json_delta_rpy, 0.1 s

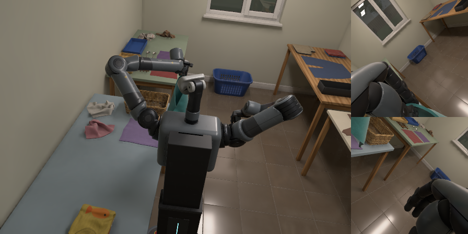R 399 -285 1094, 0 -1 -100, 97 25 0, 42, tips 17 17 124, 26 76 125, 6 76 125, -15 76 121. L 548 65 1314, 16 -4 -99, -95 27 -17, 0, tips 15 -36 124, 24 -50 125, 6 -51 126, -13 -48 121. Base. Camera -1042 46 2098, 82 2 -57, 9 -99 9

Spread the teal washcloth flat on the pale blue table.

{"base": {"forward": 0.0, "left": 0.0, "turn_left": -0.6}}
